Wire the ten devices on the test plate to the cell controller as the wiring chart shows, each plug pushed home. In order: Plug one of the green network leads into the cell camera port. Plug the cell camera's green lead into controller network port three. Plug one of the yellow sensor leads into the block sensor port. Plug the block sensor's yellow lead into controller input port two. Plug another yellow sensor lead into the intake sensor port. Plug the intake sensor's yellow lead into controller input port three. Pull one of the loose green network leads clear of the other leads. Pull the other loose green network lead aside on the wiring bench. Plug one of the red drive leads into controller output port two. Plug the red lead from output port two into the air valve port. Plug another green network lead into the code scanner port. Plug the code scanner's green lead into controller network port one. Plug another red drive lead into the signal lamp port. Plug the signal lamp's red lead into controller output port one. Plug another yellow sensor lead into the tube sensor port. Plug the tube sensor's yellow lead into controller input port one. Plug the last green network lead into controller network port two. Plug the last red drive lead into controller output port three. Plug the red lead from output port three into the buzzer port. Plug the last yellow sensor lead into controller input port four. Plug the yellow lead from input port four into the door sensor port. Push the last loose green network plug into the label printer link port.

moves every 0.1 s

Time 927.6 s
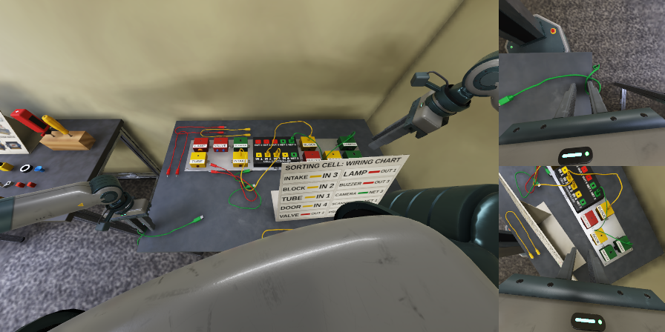C559 R602611334480597515561501579028e659564254 L394681279504597478401500485029e339572243 E481558

hold
L500500500
L500500499500499500472
hold
hold
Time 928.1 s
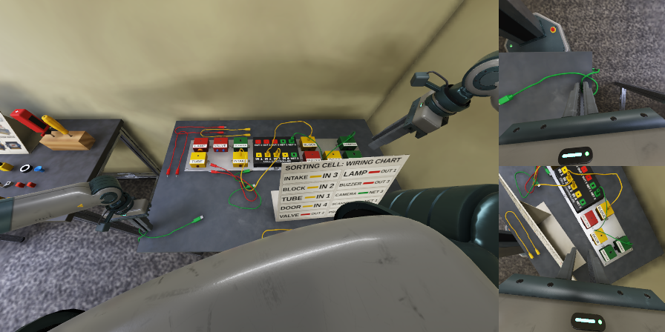C559 R602611334480597515561501579028e659563254 L394681279504598478401500484003e339573242 E481558

hold
hold
hold
hold
hold
